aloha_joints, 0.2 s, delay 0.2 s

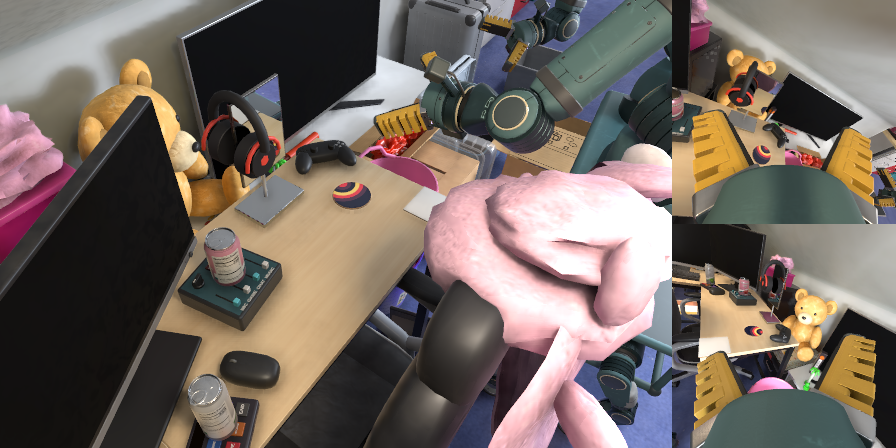R joints 11 32 -4 143 112 69 -31, 455 -80 1012, 58 81 -9, 76 -50 42, 87. L joints 52 -2 0 124 91 57 66, 447 458 1172, 95 -22 -21, -12 -91 39, 87. Torso joints 99. Camera 183 1073 1586, 36 -58 -73, -85 -52 0
[0.910, -0.039, -0.004, 2.158, 1.585, 0.990, 1.151, 1.00, 0.197, 0.555, -0.075, 2.494, 1.947, 1.202, -0.547, 1.00, 0.099]

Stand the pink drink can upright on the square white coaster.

[0.835, 0.095, 0.048, 2.059, 1.784, 0.659, 0.992, 1.00, 0.197, 0.555, -0.075, 2.495, 1.948, 1.202, -0.547, 1.00, 0.099]
